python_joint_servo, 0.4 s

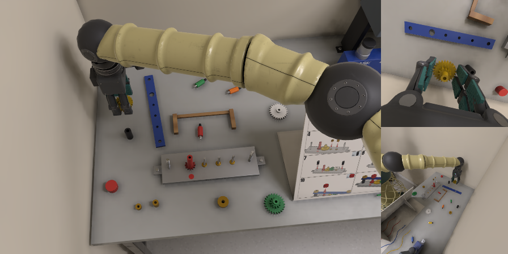R joints 98 -14 59 39 -60 -76 -28, 909 257 74, 1 -1 -100, -97 26 -1, 49. Torso joints 605. Camera 392 237 829, 44 -14 -89, -34 -94 -2
arm.servo_j([1.707, -0.244, 1.030, 0.684, -1.040, -1.333, -0.481])
arm.gripper.move(0.049)
torso.move(0.605)

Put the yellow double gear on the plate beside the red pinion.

arm.servo_j([1.856, -0.058, 1.030, 1.130, -1.050, -1.226, -0.263])
arm.gripper.move(0.039)
